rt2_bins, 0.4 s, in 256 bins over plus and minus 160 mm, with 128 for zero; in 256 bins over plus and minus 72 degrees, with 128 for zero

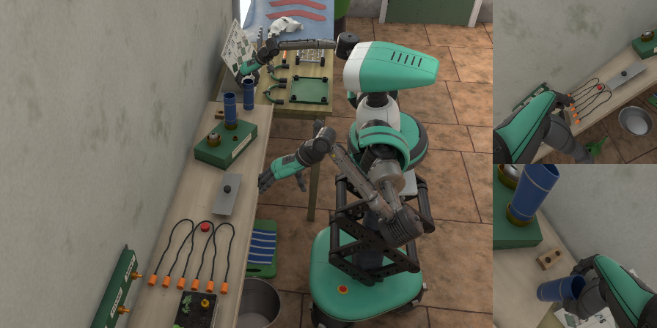R 578 -407 142, 4 -21 -98, 97 23 -1, 43, tips 15 17 125, 24 74 125, 6 75 125, -10 41 57, -21 41 51. L 350 429 336, 0 0 -100, -100 1 0, 96, tips 15 12 123, 21 -106 124, 4 -106 125, -13 -107 122, -28 -104 102. Base. Camera 289 1436 1316, 12 -74 -66, -99 -15 -2

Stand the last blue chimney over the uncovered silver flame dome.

0 172 166 167 128 128 127 182 127 129 128 128 128 128 128 128 128 128 129 127 128 128 128 128 128 128 128 128 128 0 128 128 128 128 128 128 128 128 128 128 128 128 128 128 128 128 128 128
